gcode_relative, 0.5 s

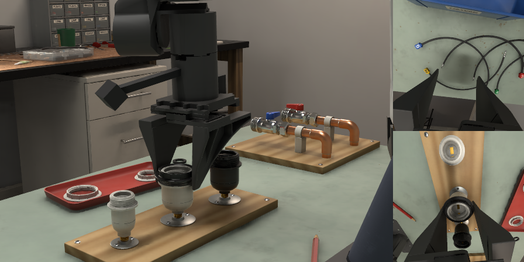R 305 -127 69, -1 -2 -100, 99 11 -1, 53. L 399 296 113, -4 -1 -100, 6 100 -1, 75. Camera -159 357 288, 65 -73 -24, -75 -66 -2

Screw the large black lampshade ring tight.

T1 G91 G1 X-0.6 Y0.8 Z0.5 A0.3 B-0.7 C46.7 S69.7
